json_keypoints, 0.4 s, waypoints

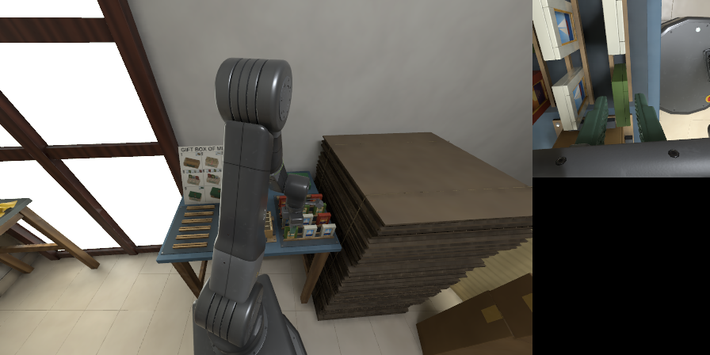R 287 -279 907, 0 0 -100, -96 27 0, 29. Base. Camera -89 -31 1530, 73 -26 -63, -34 -94 0
{"arm": {"points": [286.7, -279.2, 1027.0, 310.2, -285.8, 907.1, 263.4, -272.6, 907.0]}, "base": [0.0, 0.0, 0.000]}

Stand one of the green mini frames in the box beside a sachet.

{"arm": {"points": [286.2, -280.4, 1026.4, 301.0, -284.0, 906.5, 272.5, -276.1, 906.4]}}
